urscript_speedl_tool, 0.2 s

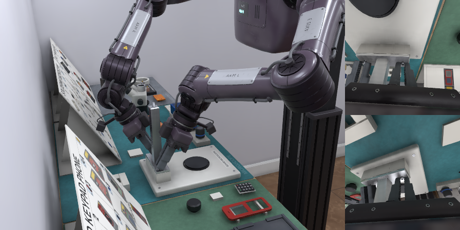R -80 522 973, 50 87 2, -4 0 100, 8. L -55 523 891, -49 86 -12, 24 0 -97, 8. Base. Camera 595, -2 39 92, 100 4 0

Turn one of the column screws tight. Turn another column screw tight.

speedl(in_tool([0.000, 0.000, 0.003, 0.04, 0.00, 0.07]), a=5) # right
rq_move(255) # right
speedl(in_tool([0.001, -0.001, 0.005, 0.04, 0.01, 0.05]), a=5) # left
rq_move(255) # left
set_base([0.000, 0.000, 0.00])
